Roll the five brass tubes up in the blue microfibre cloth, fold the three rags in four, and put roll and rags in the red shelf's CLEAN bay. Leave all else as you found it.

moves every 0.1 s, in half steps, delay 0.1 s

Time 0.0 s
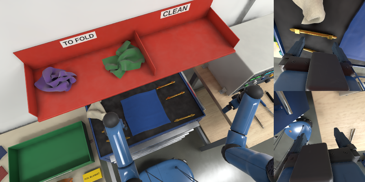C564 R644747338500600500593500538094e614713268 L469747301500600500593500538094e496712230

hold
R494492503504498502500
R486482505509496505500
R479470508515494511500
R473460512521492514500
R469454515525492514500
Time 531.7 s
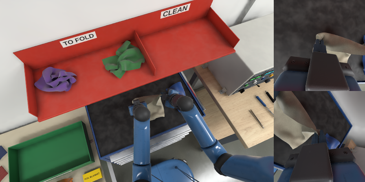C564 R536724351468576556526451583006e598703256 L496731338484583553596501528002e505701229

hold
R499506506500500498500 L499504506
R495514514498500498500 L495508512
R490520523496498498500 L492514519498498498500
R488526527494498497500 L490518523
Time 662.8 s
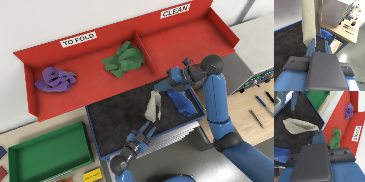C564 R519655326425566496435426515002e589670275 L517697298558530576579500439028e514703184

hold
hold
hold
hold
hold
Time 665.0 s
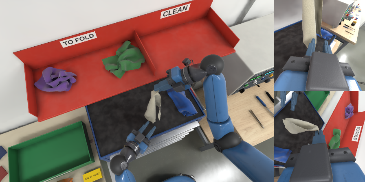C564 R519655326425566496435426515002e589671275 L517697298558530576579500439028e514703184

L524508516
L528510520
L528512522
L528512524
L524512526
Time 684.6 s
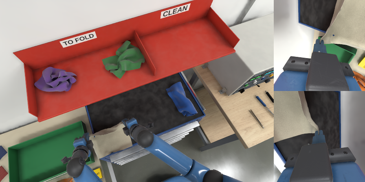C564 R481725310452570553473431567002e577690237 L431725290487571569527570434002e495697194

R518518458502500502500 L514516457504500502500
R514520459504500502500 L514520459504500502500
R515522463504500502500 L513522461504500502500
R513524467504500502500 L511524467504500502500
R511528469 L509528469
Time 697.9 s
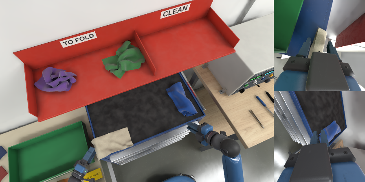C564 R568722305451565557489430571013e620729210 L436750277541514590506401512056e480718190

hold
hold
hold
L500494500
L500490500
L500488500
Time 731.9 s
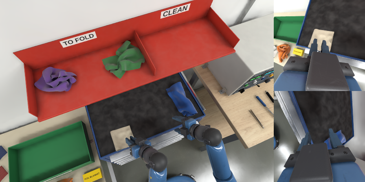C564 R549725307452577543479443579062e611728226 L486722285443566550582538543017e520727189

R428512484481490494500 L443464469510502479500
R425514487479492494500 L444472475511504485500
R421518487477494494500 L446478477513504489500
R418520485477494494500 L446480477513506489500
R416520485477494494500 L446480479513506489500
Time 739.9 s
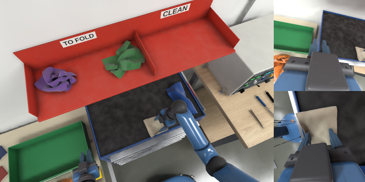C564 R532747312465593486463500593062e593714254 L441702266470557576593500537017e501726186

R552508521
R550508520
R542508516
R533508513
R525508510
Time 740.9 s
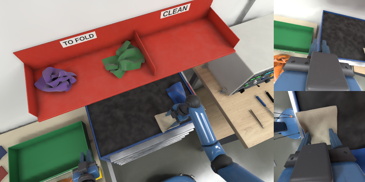C564 R548747318465593486462500593062e599715256 L441702266470557576593500537017e501726186

R502498502
R502490502
R500480504
R502472504
R508464503
R512462505
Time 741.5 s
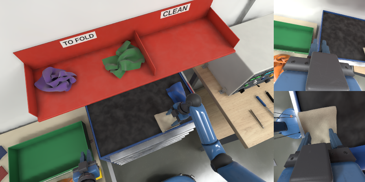C564 R549743319465593486463500593062e599714257 L441702267470557576593500537017e501726186

R509478505
hold
hold
hold
R500498500
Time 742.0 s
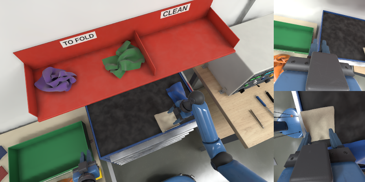C564 R550739320465593486462500593062e599713259 L441702266469557576593500537017e501726186

hold
hold
hold
R502496500506502501493 L507486509499504506509
R502490502512506505500 L516470519497510514500
R504484502517508507500 L522454526494514521500
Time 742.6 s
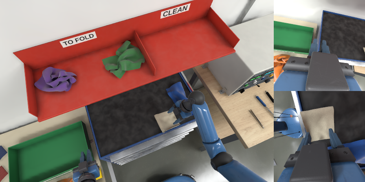C564 R550738320465593488463498593062e600713258 L441701267469557576593502536017e500726187

R506478503521510506500 L527444532492518525500
R506476503523510508500 L529440534492520527500
R506478503523510508493 L529440534492520527500
R506478503523510508500 L529438536492520527500
R506476501523510508493 L527440536492520527500
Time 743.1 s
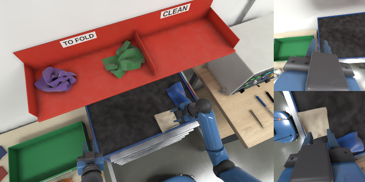C564 R552732321458590510473477593048e603718251 L448686276469555577595526519026e495721198

R506476501523510508500 L527442536492520527500
R504478502521512508493 L531444537492520527500
R502480498515518513500 L534450541493520529500
R499480494512522519500 L534456545492520527500
R497480492508524523500 L535460549494520527500
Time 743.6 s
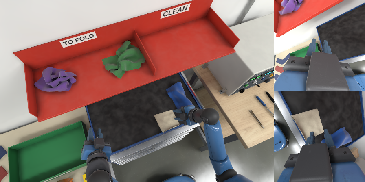C564 R553726321453582533487457589034e606723241 L457670287470553579586551498026e491713214

R497482492508526523500 L535462549494520527500
R497482492508526521500 L534464547492522527500
R497482492508526521500 L536462547492522527500
R497480492508526523500 L537462549494520527500
R501482492508524523500 L535464549494520527500
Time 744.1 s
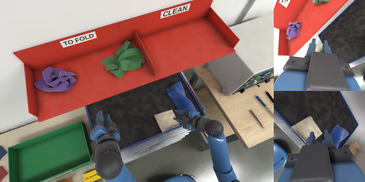C564 R552721319448568551519451585034e611727230 L466660300473552581568570478026e494704227

R501482490508522523500 L532466547494520525500
R499482490504522524500 L530472547494518525500
R497484492498516526500 L526482548496514520500
R497488492493510531500 L523492550497512514500
R497488492491508533500 L519496551497510514500
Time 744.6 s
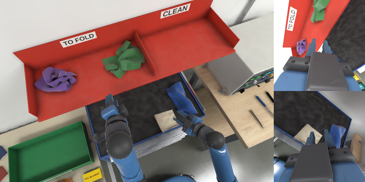C564 R552716317445553565547456576034e615729220 L475652314475550583545582464026e499696237

R497490490489506533500 L518498549497510514500
R499488492489506533500 L518498549497508512500
R499488492491506533500 L518498549497508512500
R499488492491506531500 L518498549497510514500
R499488490489506531500 L516498547497510514500
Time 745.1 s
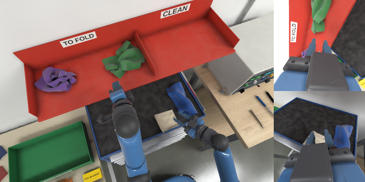C564 R552713315435541564562481576034e618729214 L480651328476550583530585457026e503692242

R499488492492506527500 L514500539499508512500
R499492494494504519500 L511498529499506508500
R500496498497502510500 L505498514
R500498500
L500500500
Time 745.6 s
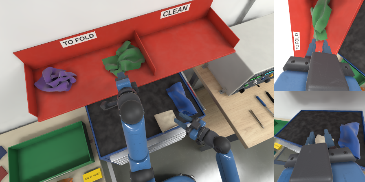C564 R552710313430531564568500574034e620729210 L483651338477550584519587454026e505688245

hold
L498500500500500500493
L495502509496496500500
L488506519492492501500
L481508532490488501500
L477512540486486499500
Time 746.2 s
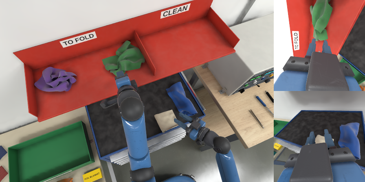C564 R551710313430531565568500573034e620729210 L482652340474552581521585452026e505686246

L477512540486486499493
L479512536486486501500
L484516526488488499496
L489520515492490497500
L493524511494492497497
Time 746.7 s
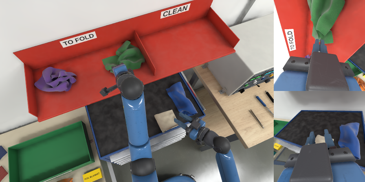C564 R551711313430531565568500573034e620729210 L476656350465563570528578444005e506675252

L495524509494494497500
L497520506494494497500
L496514504496496496500
L498508502498498498500
hold
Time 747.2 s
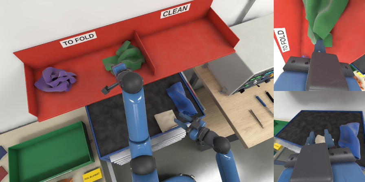C564 R551710313430531565568500573034e620729210 L474662352463568564534574441000e506672253

hold
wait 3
L500500500
L500502500
L500504500
L500506500
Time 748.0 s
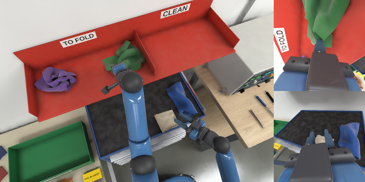C564 R551710313430531565568500574034e620729210 L474663353463568563534573441000e506672253

L500506500
L500506500
L500508500
L502508498
L502506498
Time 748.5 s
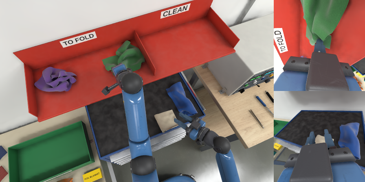C564 R552710313430531565568500574034e620729210 L474664353463568564534573441000e506673253

L500508500
L500508500498500500500
L500500500500500500500
hold
L498502502498500500500
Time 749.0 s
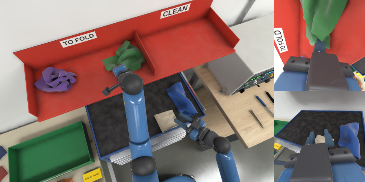C564 R552710313430531565568500573034e620729210 L474664352463567564534574442000e506674253

hold
hold
hold
L500502500
L500504498498500498500
L499506490498508498500
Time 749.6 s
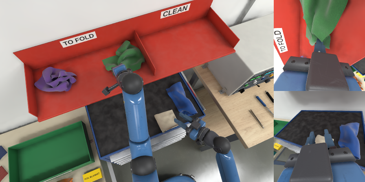C564 R552710313430531565568500574034e620729210 L474664353463568564534574441000e506674253

L498506480498516500500
L498506472498524500500
L497506466498530498500
L497506462498532498500
L497506462498532500500
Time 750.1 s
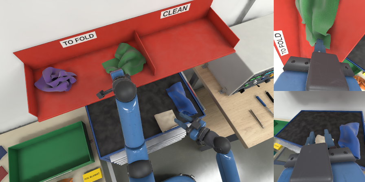C564 R552710313430531565568500574034e620729210 L474665347474568569524573436000e502679250

L499506462498532500500
L499506462498532500500
L499506462498532500500
L499506462498534498500
L498506460498534498500
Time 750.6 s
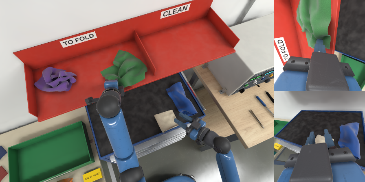C564 R552710313430531565568500574034e620729210 L474665336495568573503573432000e494685244

L498506460498532500500
L499506466498526500500
L500506476498520500500
L501506488498512500500
hold
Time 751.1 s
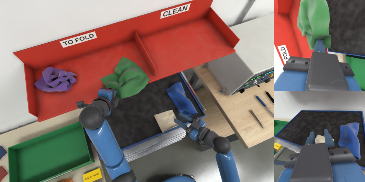C564 R552710313430531565568500574034e620729210 L474665327514568572486573434000e487687240

hold
hold
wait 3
L498496498498500500528
L496488496
L495480492500498498500
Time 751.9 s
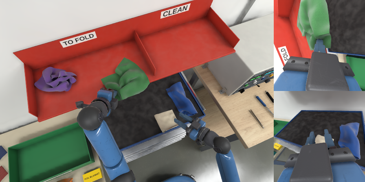C564 R552710313430531565568500574034e620729210 L474664326516569571485573433000e486687240

L497478486502496498500
L500480478506490499500
L501484472512480499500
L501490470514476499500
L503492470514476499500
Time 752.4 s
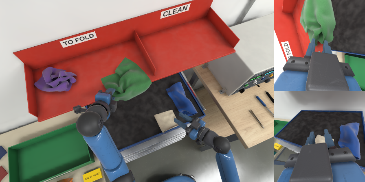C564 R551710313430531565568500574034e620729210 L473660322510565575491576436028e486688238

L505496471514476499500
L506500473514476501500
L508506475516476501500
L512512477516476503500
L512514479514476503500
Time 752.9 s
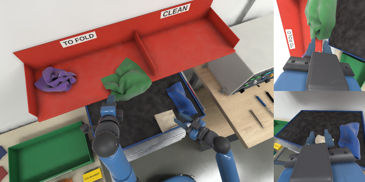C564 R551710313430531565568500574034e620729210 L474659314492553584506585447028e493700232

L512514481514478503500
L511512485512482503500
L507508487510486501500
hold
hold
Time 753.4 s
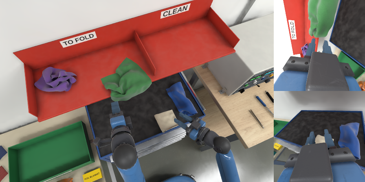C564 R552710313430531565568500574034e620729210 L477662309474542587513591460028e503709224

L500500500
hold
hold
R496492500506500495522 L502500500502500502528
R490486503513500489500 L502500500504498502500
R484478505519498484500 L500502502506498501500
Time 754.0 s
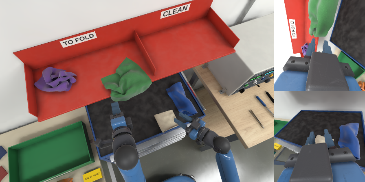C564 R551710313431531565568498573034e620729210 L478663309473541587512591461028e503710223

R479472508522498480500 L500502502506500503500
R479472508524498480500 L500504502506500503500
R478472506526498480500 L500502504508500503500
R478472506526498478500 L500502504508500501500
R478470506524498478500 L502502502508500501500
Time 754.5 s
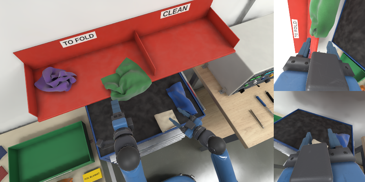C564 R546703315435528570564470571056e617729215 L478663310472535590510594467056e505713220

R479470508524498480500 L500502502508500503500
R479472508524498480500 L500502502506500503500
R479472508526500480500 L502504502506500503500
R480472506526500480500 L502502502508500503500
R478470506524498478500 L502502502508500501500
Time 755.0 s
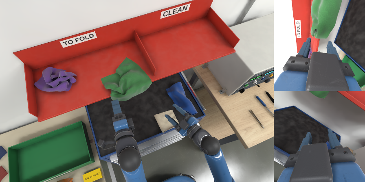C564 R540695317439523576554441561056e613729220 L478664310471528592508596474056e507716216

R479468508522498476500 L500504502508500501500
R481468508522500476500 L500506500506500503500
R479470508520502476500 L500508500506498503500
R479468508520502476500 L502508500508498501500
R481466508522500474500 L502508500508500501500
